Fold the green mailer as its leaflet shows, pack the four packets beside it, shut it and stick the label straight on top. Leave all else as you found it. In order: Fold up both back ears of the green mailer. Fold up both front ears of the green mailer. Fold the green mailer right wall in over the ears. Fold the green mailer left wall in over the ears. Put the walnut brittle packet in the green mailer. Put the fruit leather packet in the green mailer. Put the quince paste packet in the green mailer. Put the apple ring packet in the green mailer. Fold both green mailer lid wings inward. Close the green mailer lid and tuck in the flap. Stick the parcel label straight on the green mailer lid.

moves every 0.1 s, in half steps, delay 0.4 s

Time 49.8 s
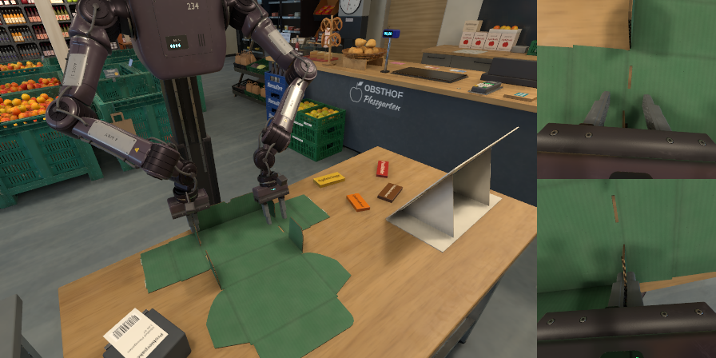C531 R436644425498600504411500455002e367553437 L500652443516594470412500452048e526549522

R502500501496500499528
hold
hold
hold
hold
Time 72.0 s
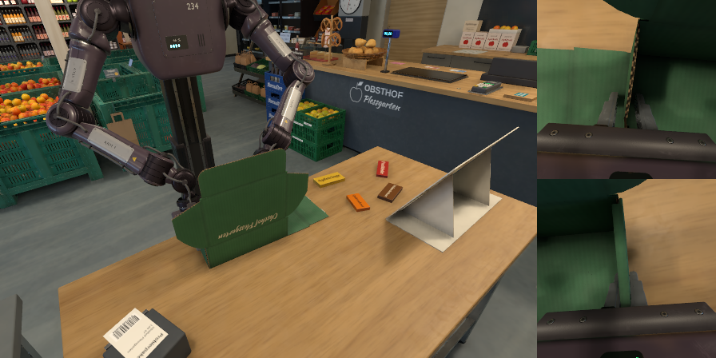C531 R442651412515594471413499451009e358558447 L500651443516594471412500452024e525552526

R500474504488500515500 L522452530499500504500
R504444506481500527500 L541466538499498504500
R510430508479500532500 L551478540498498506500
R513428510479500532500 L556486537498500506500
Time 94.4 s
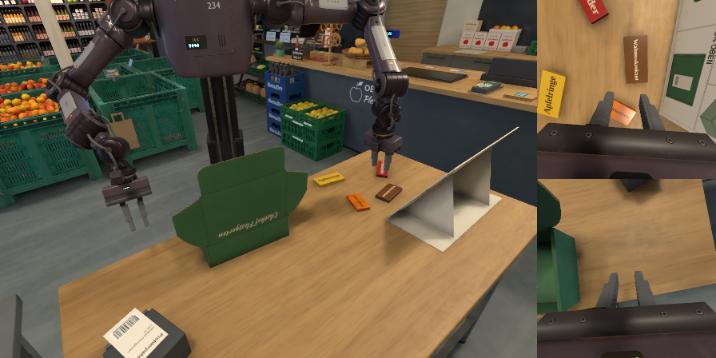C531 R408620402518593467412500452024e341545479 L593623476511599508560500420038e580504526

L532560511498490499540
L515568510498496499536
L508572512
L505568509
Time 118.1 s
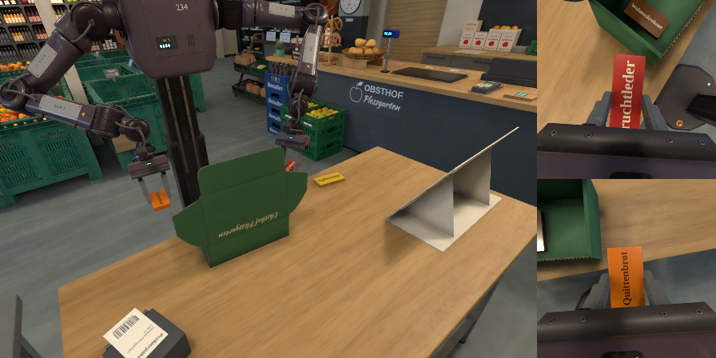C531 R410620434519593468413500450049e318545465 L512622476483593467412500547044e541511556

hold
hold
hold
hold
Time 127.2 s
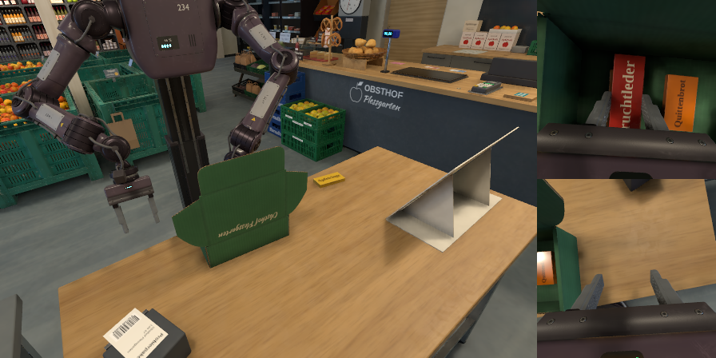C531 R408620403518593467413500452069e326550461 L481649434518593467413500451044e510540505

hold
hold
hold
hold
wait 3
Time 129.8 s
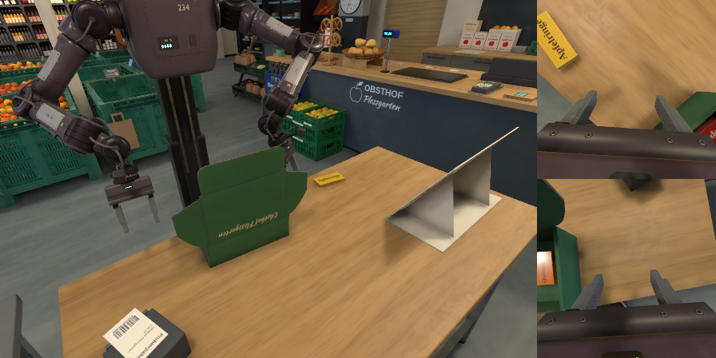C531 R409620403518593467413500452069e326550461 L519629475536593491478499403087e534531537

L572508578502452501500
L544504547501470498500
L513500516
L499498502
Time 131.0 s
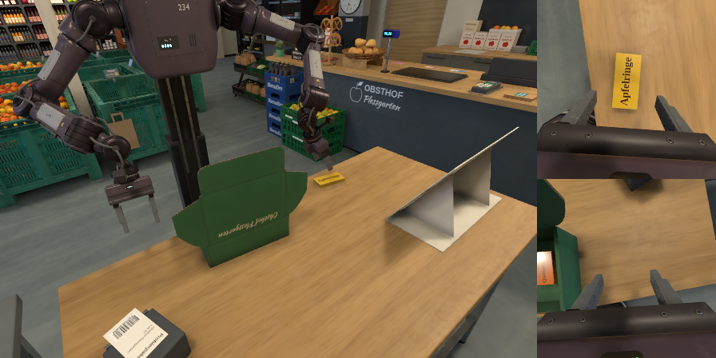C531 R409620403518593467413500452069e326550461 L548633504535593515540500408087e537526555

L497498501
L505516504
L516550508
L525574512
L528580516499500502500e489526478
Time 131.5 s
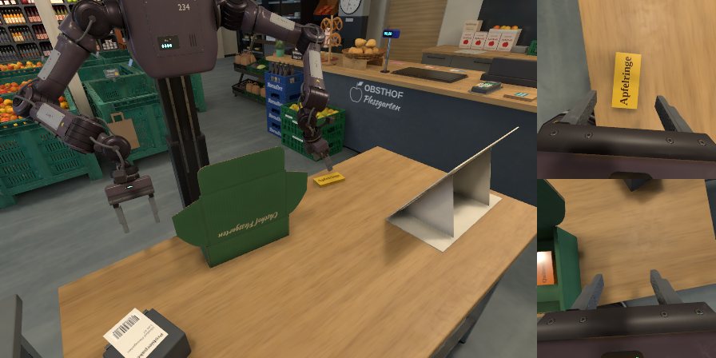C531 R409620403518593467413500452069e326550461 L548633504535593515540500408087e537526555

L523564511
L514540508498500499500
L504520506
L501506503
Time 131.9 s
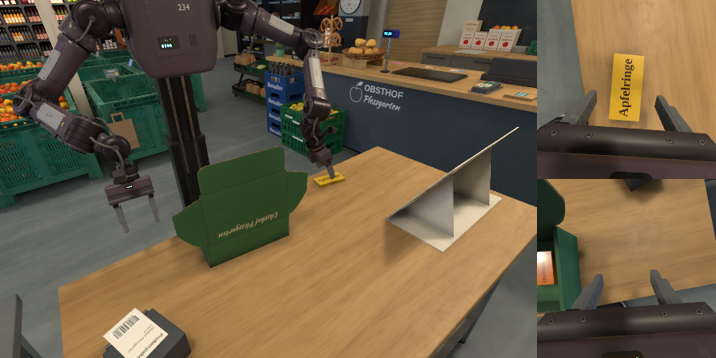C531 R409620403518593467413500452069e326550461 L552645506534593515540501408087e535530553

hold
hold
L497498501500500500460
L499498502500500500460
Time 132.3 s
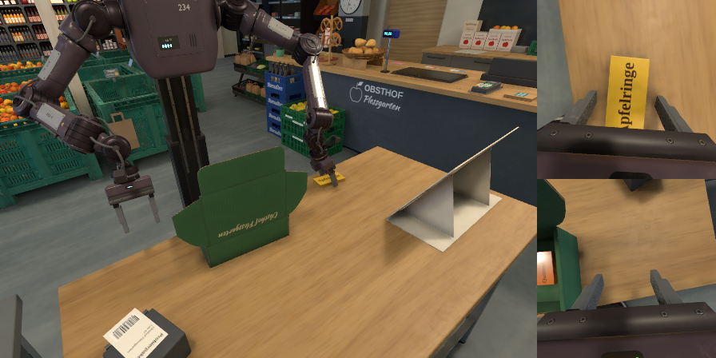C531 R409620403518593467413500452069e326550461 L555654507534593515540500408087e534534550

L499498502500500500460
hold
L497498501500500500462
hold
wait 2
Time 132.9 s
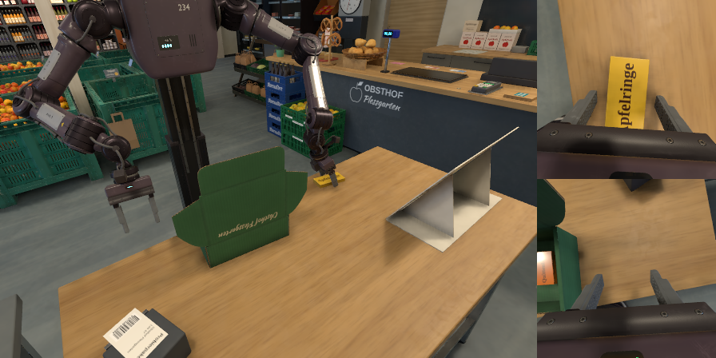C531 R409620403518593467413500452069e326550461 L556654507534593515540500408078e534534550

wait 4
L499452502
L497404501
L496384499500502500500
L488390493500504500500
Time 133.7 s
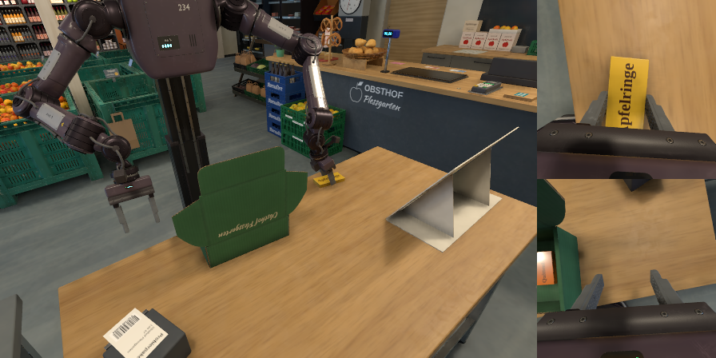C531 R409620403518593467413500452069e326550461 L555654507534593515540500408053e534534550

L465412473500514500500
L440438450503526499500
L423466435501534498500e501508455
L414488429500538500500
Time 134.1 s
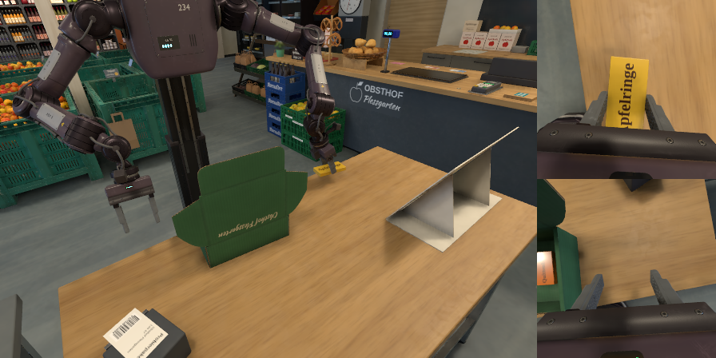C531 R409620403518593467413500452069e326550461 L555637507534593514539500408053e537525556

L410498428500538500500
L410500430500538500500
L411500430500538500500
L411498430500538500500
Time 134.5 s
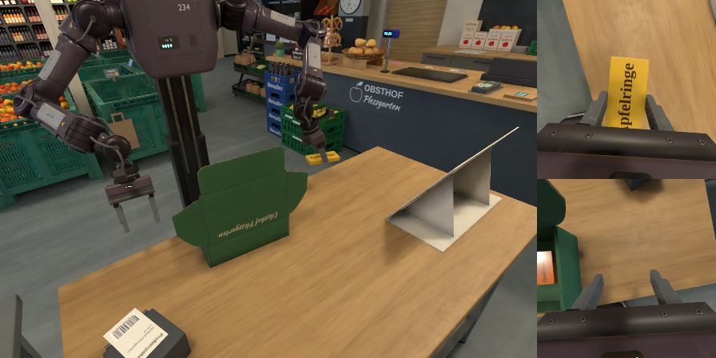C531 R409620403518593467413500452069e327551461 L543623497537593508522500402053e538523554

L410498428500538500500
L410500428500538500500
L412500429498538499500
L411500430497538501500e463510431
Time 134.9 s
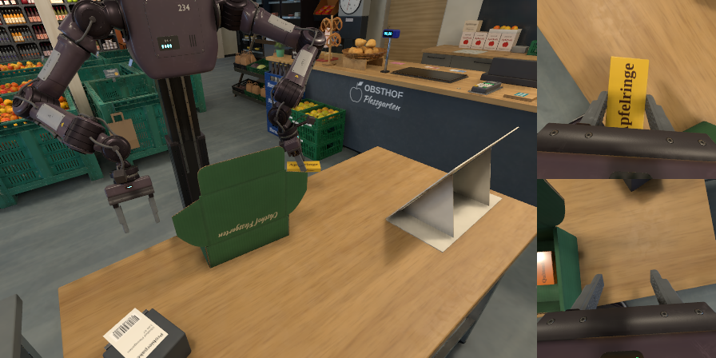C531 R409620403518593467413500452069e326551461 L524623481537593497493500400053e535529541

L411500430499538502500
L410498430500538500500
L409498432500538500500
L411498430498538499500
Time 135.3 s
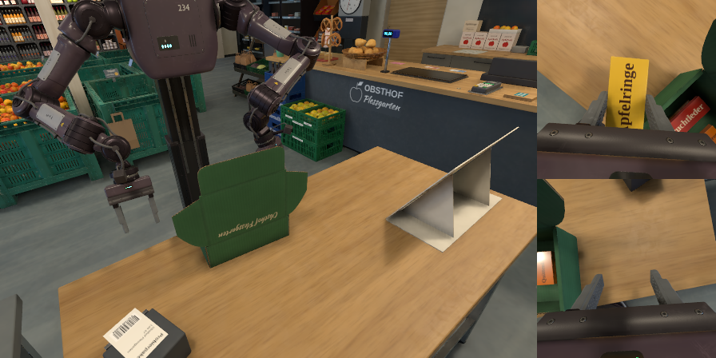C531 R409620403518593467412500452069e326551461 L504623465535593486464500407053e528534525

L411498430497538501500
L411498432499538502500
L411498432499538502500
L417498437498536499500
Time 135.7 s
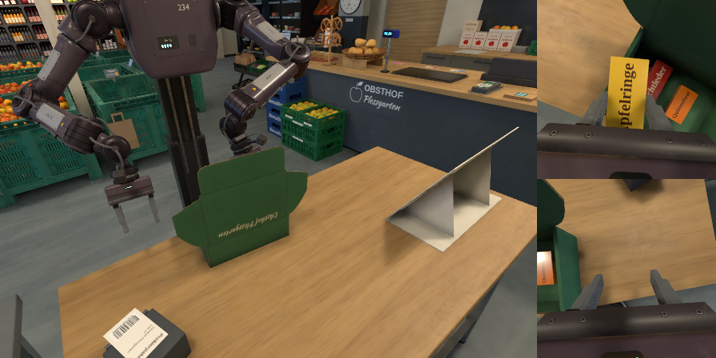C531 R409620403518593467413500452069e326550461 L484624449530593477438500421053e518536510

L450498463498522499500
L484498492
hold
L504498506499500502500
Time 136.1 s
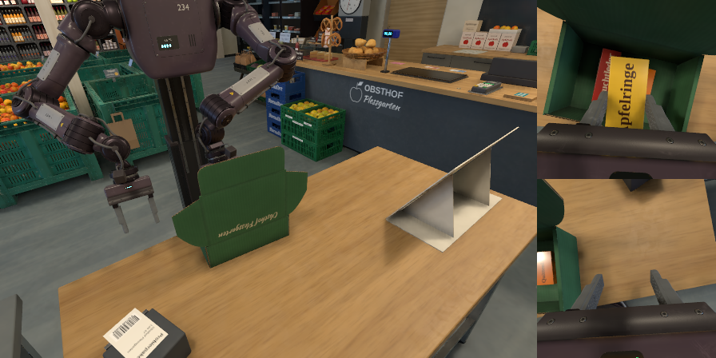C531 R408620403518593467412500452069e326550461 L463624433521593470418500443053e506536498

hold
L502502501
L511522487
L521544478
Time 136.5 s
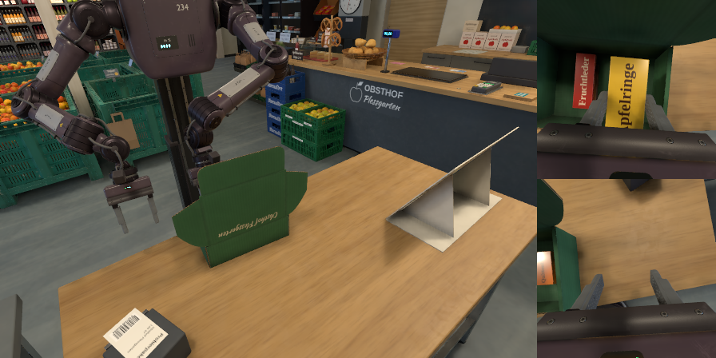C531 R408621403518593467412500452069e326551461 L457624428519593467413500451053e502535495

L520558482500500500500
L514566493
L507566498
L504564501
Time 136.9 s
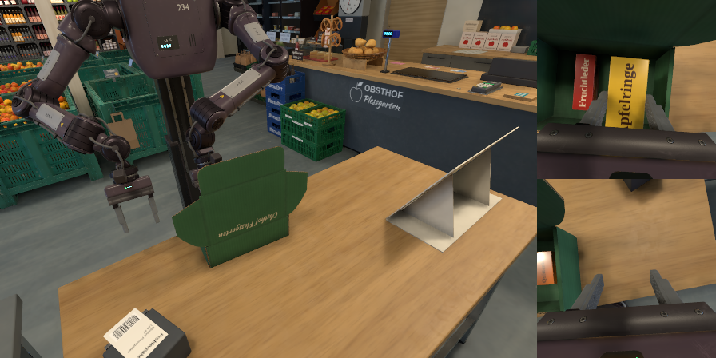C531 R408620403518593467413500452069e326550461 L458626426518593467413500451053e501535495

L499548502
L501530503
L501514503
hold
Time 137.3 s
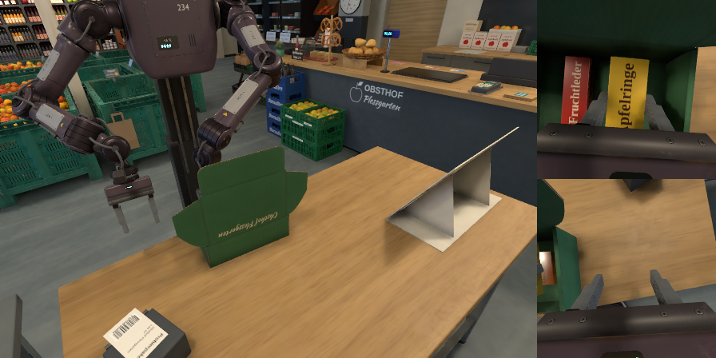C531 R409620403518593467413500452069e326550461 L461641423518593468413500451053e496539494

hold
hold
hold
hold
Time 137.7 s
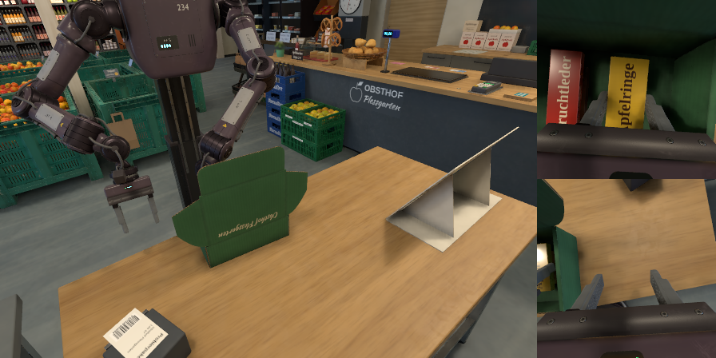C531 R408620403518593467413500452069e326550461 L461649423518593467413500451053e492542495

hold
L502498505
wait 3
L501498503500500500520
hold
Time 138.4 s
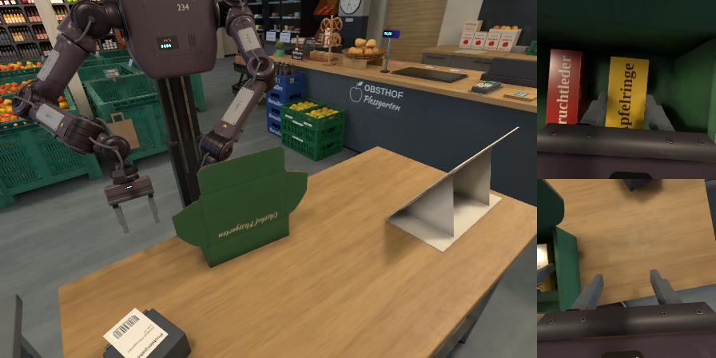C531 R408620403518593467413500452069e326550461 L461649423518593467413500451053e492542495

hold
hold
hold
hold
hold
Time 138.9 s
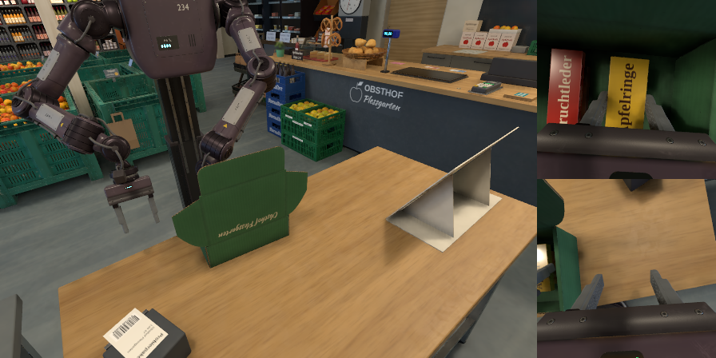C531 R408620403518593467413500452069e326550461 L461649423518593467413500451053e492542495

hold
R511486494498478493471 L499450504500500500466
R522472487497454486500 L500402506e545460494
R527466485495448485500 L504388512497504501500
R527468485495448485500 L512396520497512501500
R527468485496446483500 L541418523493528502500
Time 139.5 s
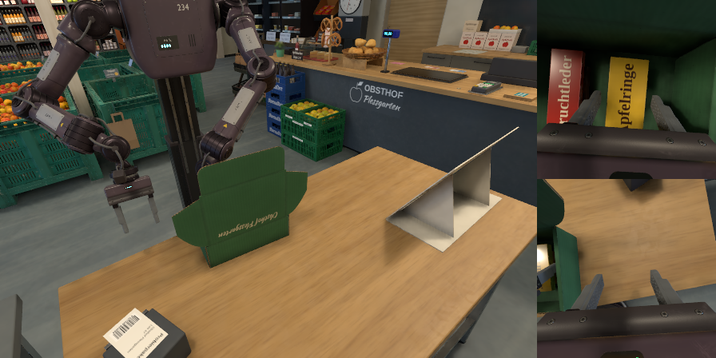C531 R408620403518593467413500452069e326550461 L461649423518593467413500451073e492542495

R527466487496446483500 L566444524488544504500
R526468489498448484500 L578460525487550506500
R526468489498448484500 L578462525485552505500
R524468488495448485500e537500465 L577464524485552505500
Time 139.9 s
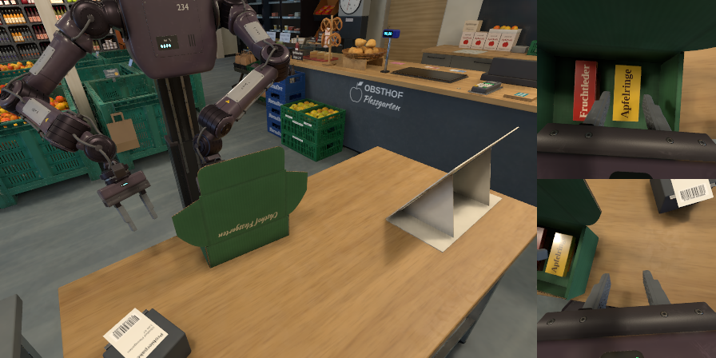C531 R414615399538589475437506423041e323545457 L462627426516592465411499455041e505533496

R522468489495448485500 L575464523484552507500
R521468491498448484500e548484448 L575464523484552507500
R523466490498446484500e553464437 L577464524483554504500
R523468490495446485500e562452430 L578464525483552504500
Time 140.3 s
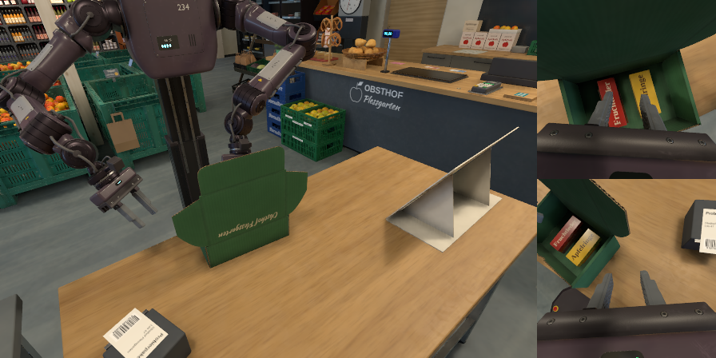C531 R420608396556582493474510404040e326542451 L478617430499588453401493490039e527521511

R523472485495450485500e574448433 L576466526485550505500
R526480482497466490500e578456445 L560474522490540504500
R531488482498480495500e573464458 L543480517492530503500
R534496485500484496500e574458465 L535482516493526502500
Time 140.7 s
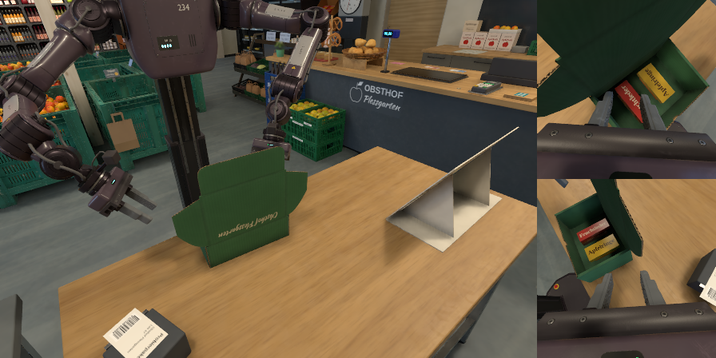C531 R425601393564575516515507401040e335538440 L495609435475582448405491531039e538511529

R532498485500486496500e574448465 L535480516493526502500
R518496488497492497500e550464477 L548478519490534503500
R504496495e524486492 L567474522488544504500
R499500504499500502500e514496497 L562476496490542504500
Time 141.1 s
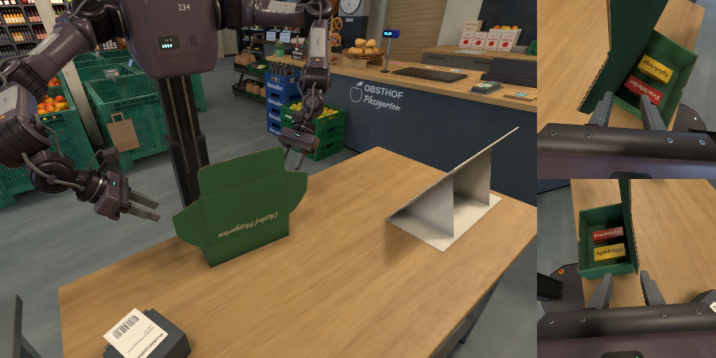C531 R431597389563570532542503409040e350528429 L509603439457577452420492559039e540506536

Re514500497 L545486462492532503500
L521496463495518502500
L504498484
hold
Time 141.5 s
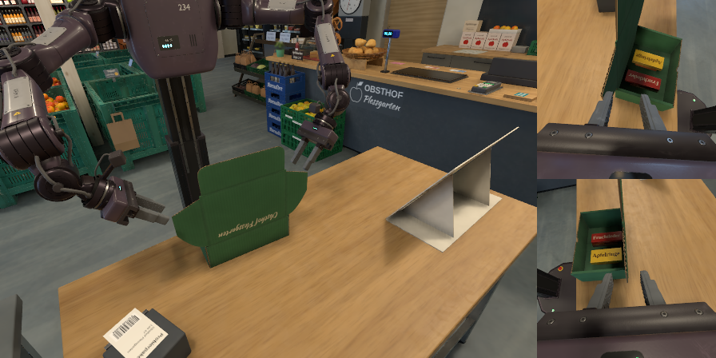C531 R436596385563569536549501413040e358521424 L520598442444572459438496579039e540503535

hold
hold
hold
hold
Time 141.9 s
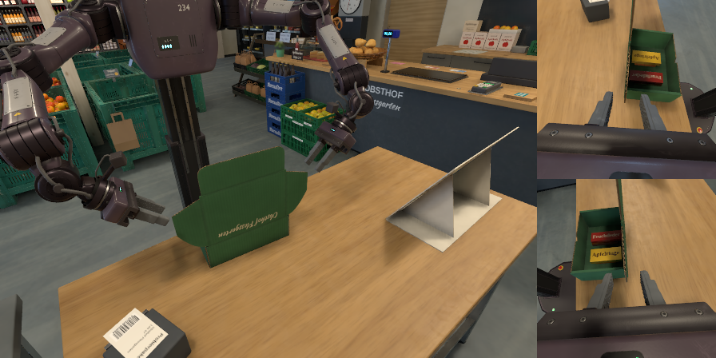C531 R436597385562570536549502413040e358521424 L527597436436569466451498587039e537504523

R500498504 L496500499
hold
hold
hold
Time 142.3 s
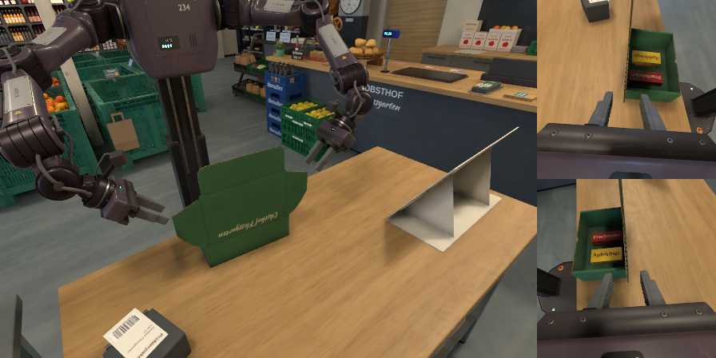C531 R435597386562570536549501413040e358521424 L527597437437569465451499587039e537504523

R498498506
R503504508500500500490 L493504502500500500490
R518518514 L480518496
R531528521502498501500e538504498 L469530492
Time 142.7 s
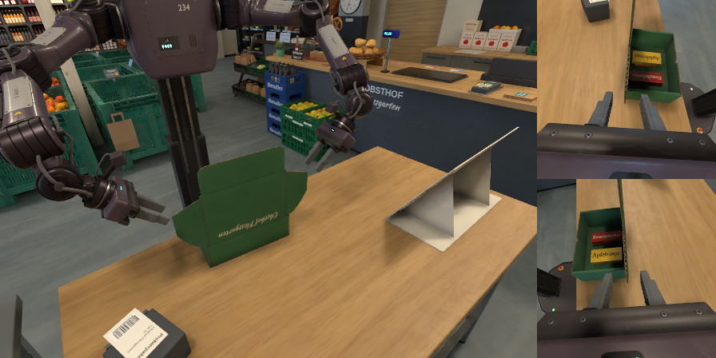C531 R436597386562570536549501413040e358521424 L527597436437569466451498587039e537505523

R535532525e538502498 L466534489500498500500
R534532522e532506500 L468534487
R531536525e530512499 L468532487
R524528520e525510501 L472526489
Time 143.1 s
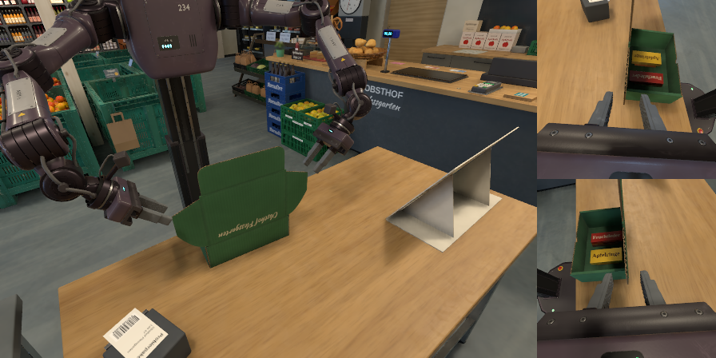C531 R437599387562570536548501413039e359522424 L525599436437569466451499587039e536506522

R512512513 L483512493
hold
R497498503 L499498504
hold
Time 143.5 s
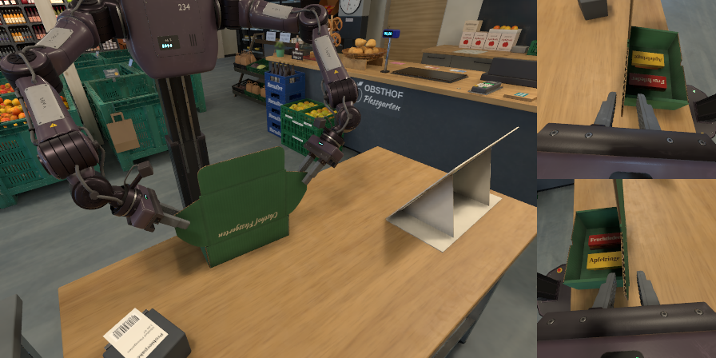C531 R445607391562570537549503413030e364523424 L518607432437569465450498587029e534511519

hold
R499498504500500500470 L499498502502500501470
hold
hold
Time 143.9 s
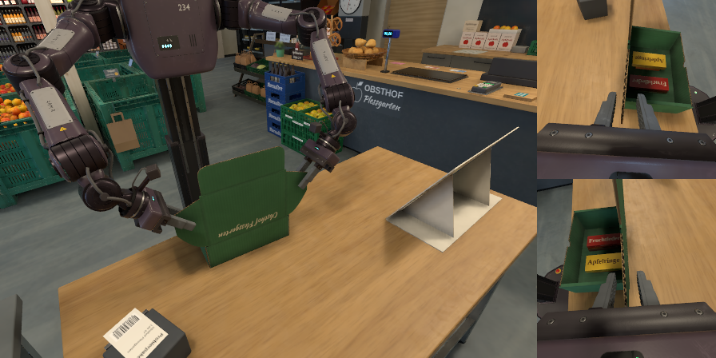C531 R447608392562570537549502413030e365524424 L516608431437569465450498587029e533512518

hold
hold
hold
hold
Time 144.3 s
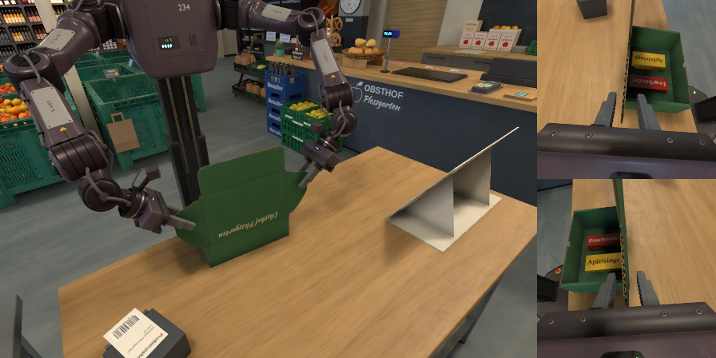C531 R447608392562570537549502413030e365524424 L516609431437569466450497587029e533512518

hold
hold
hold
hold
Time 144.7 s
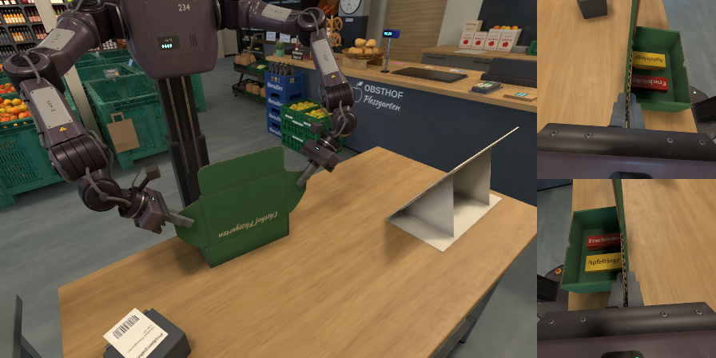C531 R447608392562570537549502413003e365524424 L516609431437569466450498587002e533512518

hold
L497496503
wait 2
R496500511498518499500 L492498510498480499500
R493500519498538499500 L488498515499462497500
R490500524499546497500 L484498519496456499500
R493500523499546497500 L485498516498454499500
R496500520499546497500 L485498511497452501500
R499500519497546497500 L486500509496454500500
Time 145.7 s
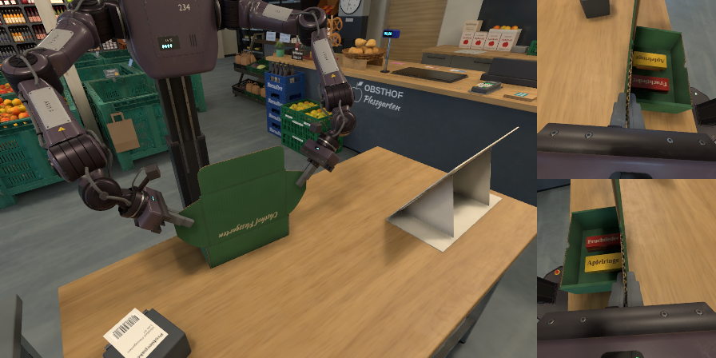C531 R447608392563570533545502411002e360525425 L516608432439570462445498583002e535512521

R501500520497548497500 L483500510494454500500
R500500522498546495500 L483498510494454500500
R500500522498546495500 L484498509496456500500
R503502520498546495500 L483500506496456500500e496516505
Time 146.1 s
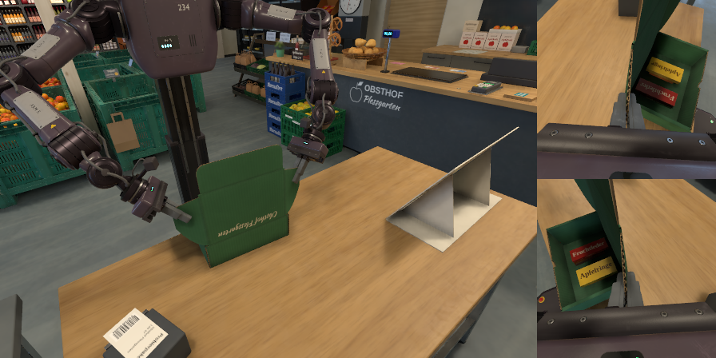C531 R445608396571570508511500401002e340530434 L513608435458570442420501559002e539514538

R505502519496544494500 L483502506494456500500e495518496
R505502519496544494500 L483502506493456502500
R505502521497544492500 L481502505491456501500
R505502521497544492500 L481502503491456501500
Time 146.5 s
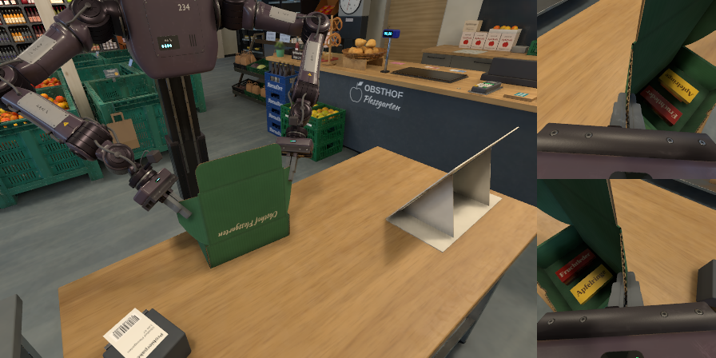C531 R445608400571568480475497403002e330533441 L509608437482568429404503528002e540517546

R507504520496544490500 L481502503491456501500
R507504520496544490500 L481502503489458500500
R505506519494544489500 L479504505487458499500
R505508521493542486500 L479508505486460499500e464544434
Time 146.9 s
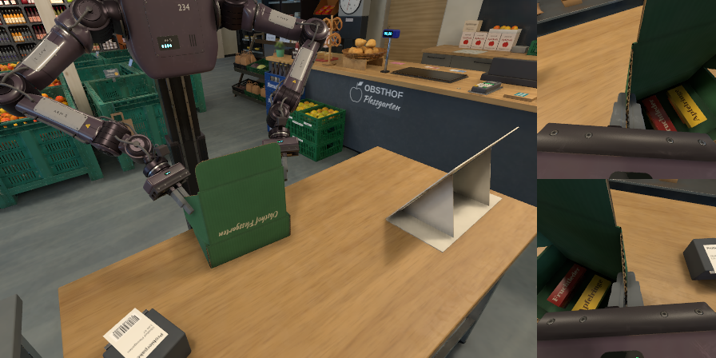C531 R446609404562564454443496418002e330539445 L506609438508564423400504492002e538523545

R499512523487534484500 L479512509480468496500e457530412
R497514525480526479500 L481514514473474492500
R491516522478516480500 L485514516475486488500
R487516521478504485500 L483512515477498489500e444554478
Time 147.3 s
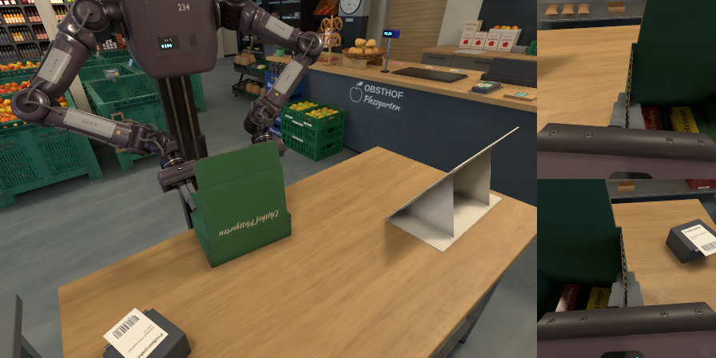C531 R448610408547558433419498442002e338550450 L502610439535558426409502459002e533533537

R486516518478498489500 L483512515479502487500e452586552
R488516519478498489500 L486512518480504486500e449598600
R489524522471496486500e519526538 L494518521474506479500e438588602
R487528523465492484500e524534559 L495524524469508475500e424572582
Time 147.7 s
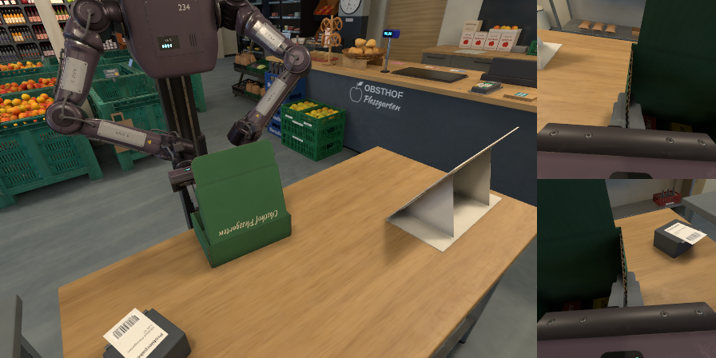C531 R447613412538542418409504460002e350560456 L498613442552543426419496442002e521540518

R489522517474494490500e518526546 L494518519480506481500e445544547
R494510510 Le478516517
hold
L501498498500500500500
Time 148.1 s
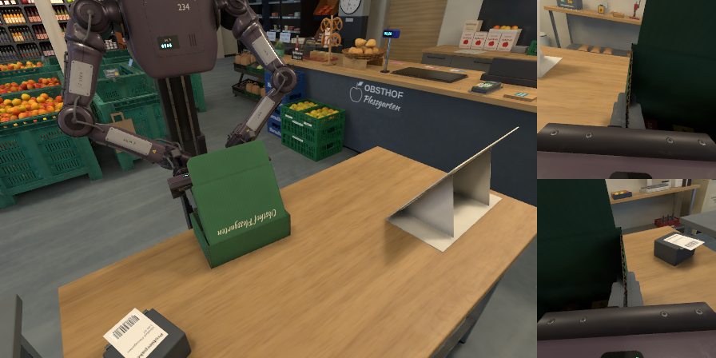C531 R445616415543522413410505457002e353564462 L496617445554522419417495444002e508559534

hold
L499498502500500500526
hold
hold
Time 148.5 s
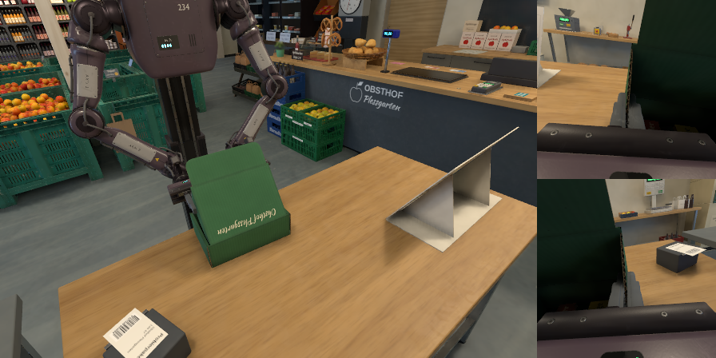C531 R443619417546511412411503454002e355567468 L496619447553511416415497447002e502565541

hold
hold
L497500501
hold
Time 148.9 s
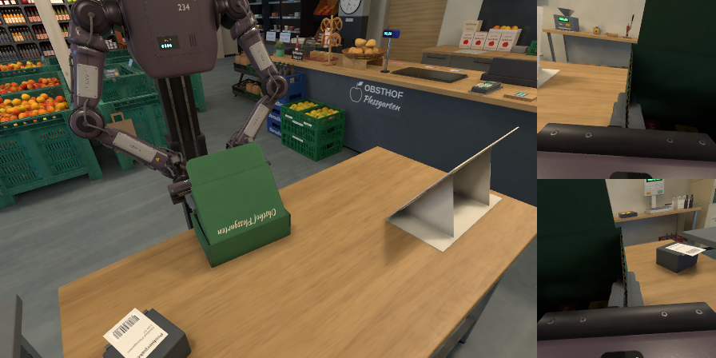C531 R444619417546511412411503454002e355567468 L496619447552511415415497447002e502565541

L493498508
L489498517e493506519
L478496534e482512545
L467492551500502500500e479514565
